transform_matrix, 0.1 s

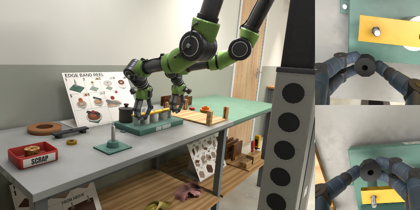R 508 -136 86, 0 0 -100, -2 100 0, 20, tips 0 -17 143, 12 20 146, -12 20 146. L 506 135 86, 0 -1 -100, 2 -100 1, 20, tips 0 17 143, 12 -19 146, -12 -20 146. Base. Camera -315 981 380, 64 -74 -19, -75 -66 5
right matrix: -1.000 -0.019 0.003 0.508 -0.019 1.000 0.002 -0.136 -0.003 0.002 -1.000 0.086; gripper: 0.020; thumb: 0.000 -0.017 0.143; index: 0.012 0.020 0.146; middle: -0.012 0.020 0.146
left matrix: 1.000 0.017 0.000 0.506 0.017 -1.000 -0.005 0.135 0.000 0.005 -1.000 0.086; gripper: 0.020; thumb: 0.000 0.017 0.143; index: 0.012 -0.019 0.146; middle: -0.012 -0.020 0.146
base: 0.000 0.000 0.000

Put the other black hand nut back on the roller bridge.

right matrix: -0.973 -0.232 0.001 0.515 -0.232 0.973 0.002 -0.135 -0.001 0.002 -1.000 0.122; gripper: 0.005; thumb: 0.000 0.012 0.128; index: 0.012 -0.007 0.134; middle: -0.012 -0.006 0.135
left matrix: 0.976 0.218 -0.001 0.516 0.218 -0.976 -0.001 0.134 -0.001 0.001 -1.000 0.123; gripper: 0.005; thumb: 0.000 -0.011 0.128; index: 0.012 0.007 0.134; middle: -0.012 0.006 0.135
